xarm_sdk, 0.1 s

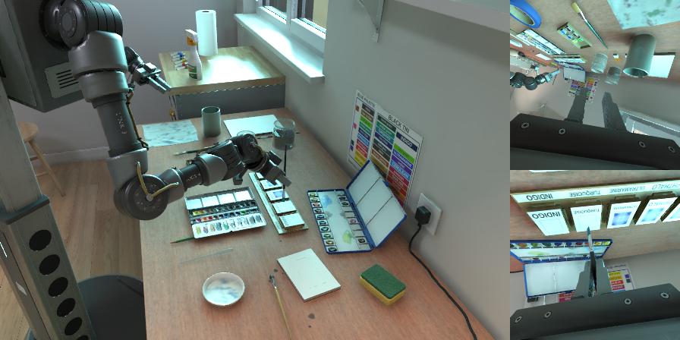R 424 -549 117, 61 -34 -72, 49 87 0, 6. L 582 104 222, 12 -87 -47, 98 18 -9, 26. Base. Camera -455 -1044 786, 70 48 -53, 57 -82 0
right.set_servo_cartesian([423.7, -548.5, 117.3, -179.8, 44.3, 151.0])
right.set_gripper_position(50)
left.set_servo_cartesian([581.8, 103.7, 222.2, -168.8, 61.3, 110.4])
left.set_gripper_position(203)
base.move(0.0, 0.0, 0.0)

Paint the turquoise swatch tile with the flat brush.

right.set_servo_cartesian([425.9, -541.9, 111.2, -180.4, 43.4, 150.6])
right.set_gripper_position(0)
left.set_servo_cartesian([581.9, 103.8, 222.1, -168.8, 61.3, 110.4])
